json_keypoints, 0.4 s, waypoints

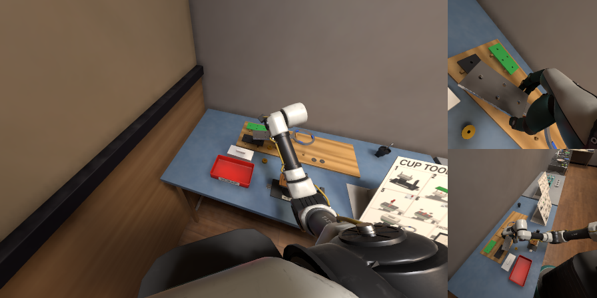R 513 -401 135, -3 -8 -100, 94 -34 0, 50, tips 15 14 124, 24 79 126, 6 79 126, -10 43 56, -22 42 51. Base. Head -15 50. Camera 66 -24 663, 62 -17 -77, -26 -97 0
{"arm": {"points": [516.7, -391.3, 254.8, 479.8, -389.0, 135.4, 545.7, -412.7, 135.1], "thumb": [15.1, 13.9, 124.5], "index": [23.9, 78.9, 125.5], "middle": [6.4, 78.9, 125.7], "ring": [-10.2, 43.0, 56.1], "little": [-22.0, 42.0, 50.6]}, "base": [0.0, 0.0, 0.000], "head": [-0.263, 0.872]}

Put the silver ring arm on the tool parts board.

{"arm": {"points": [570.6, -505.3, 200.7, 542.6, -499.2, 80.9, 590.0, -527.2, 81.1], "thumb": [17.3, 44.0, 117.7], "index": [22.9, 63.7, 122.5], "middle": [6.0, 63.6, 121.5], "ring": [-10.6, 42.5, 56.0], "little": [-21.6, 42.1, 50.5]}, "base": [-0.1, 0.1, 0.001]}
